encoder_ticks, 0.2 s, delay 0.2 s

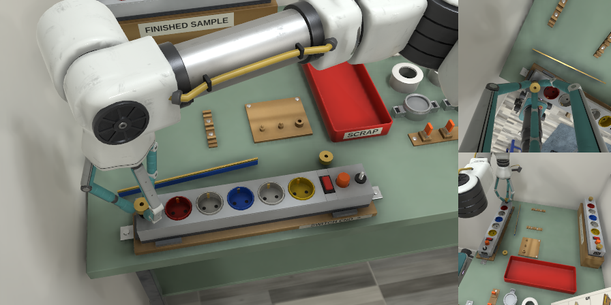R joints 105 2 -87 103 97 -92 -162, 475 185 79, 0 0 -100, -11 -99 0, 18, tips 0 -15 199, 14 7 199, -13 7 199. Torso joints 243. Camera 125 138 645, 58 -14 -80, -27 -96 -2
3237,2070,1060,3221,3150,1002,200,18,0,-15,199,14,7,199,-13,7,199,243

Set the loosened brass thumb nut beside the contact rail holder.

3244,2069,1061,3220,3154,1002,190,3,0,-1,195,-3,-2,192,3,-2,193,243
